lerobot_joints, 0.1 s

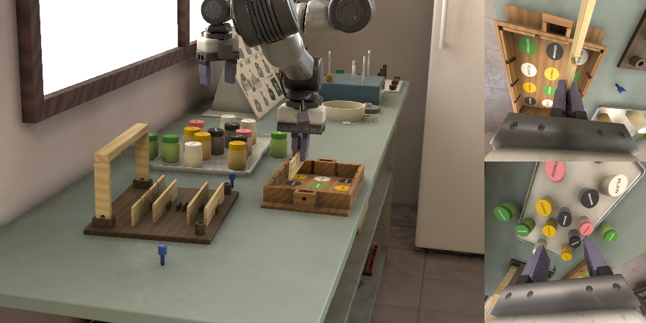R joints -16 4 -16 110 -1 -94 44, 280 -160 199, 0 0 -100, -47 -88 0, 59. L joints -28 16 -67 93 -21 -70 2, -55 34 98, -1 3 -100, 95 30 0, 5. Torso joints 671. Base. Camera -806 1523 539, 50 -83 -27, -85 -52 2
{"right_j1.pos": -16.0, "right_j2.pos": 3.7, "right_j3.pos": -15.7, "right_j4.pos": 110.2, "right_j5.pos": -1.2, "right_j6.pos": -93.7, "right_j7.pos": 44.0, "right_grip.pos": 63, "left_j1.pos": -27.8, "left_j2.pos": 16.3, "left_j3.pos": -67.1, "left_j4.pos": 92.7, "left_j5.pos": -21.1, "left_j6.pos": -70.3, "left_j7.pos": 2.3, "left_grip.pos": 5, "t1.pos": 671.4, "forward.pos": 0.0, "left.pos": 0.0, "turn_left.pos": 0.0}

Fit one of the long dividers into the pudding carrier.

{"right_j1.pos": -16.0, "right_j2.pos": 3.6, "right_j3.pos": -15.7, "right_j4.pos": 110.2, "right_j5.pos": -1.2, "right_j6.pos": -93.7, "right_j7.pos": 44.0, "right_grip.pos": 63, "left_j1.pos": -28.8, "left_j2.pos": 10.7, "left_j3.pos": -69.0, "left_j4.pos": 87.0, "left_j5.pos": -24.7, "left_j6.pos": -70.5, "left_j7.pos": 4.0, "left_grip.pos": 0, "t1.pos": 671.4, "forward.pos": 0.0, "left.pos": 0.0, "turn_left.pos": 0.0}
